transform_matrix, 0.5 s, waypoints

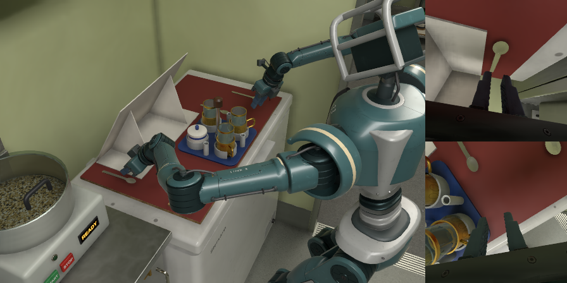R 534 -135 103, 36 9 -93, -4 -99 -12, 26. L 615 413 69, 66 25 -71, -35 94 1, 16. Base. Camera -311 915 1007, 56 -54 -63, -70 -72 -1
right matrix: 0.931 -0.043 0.362 0.534 -0.083 -0.992 0.094 -0.135 0.355 -0.118 -0.927 0.103; gripper: 0.026
left matrix: -0.667 -0.352 0.657 0.615 -0.243 0.936 0.255 0.413 -0.704 0.010 -0.710 0.069; gripper: 0.016
base: 0.000 0.000 0.000

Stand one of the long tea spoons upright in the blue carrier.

right matrix: 0.786 0.269 0.556 0.686 0.213 -0.963 0.166 -0.092 0.580 -0.012 -0.815 0.061
left matrix: -0.667 -0.351 0.657 0.614 -0.242 0.936 0.254 0.412 -0.705 0.011 -0.710 0.069
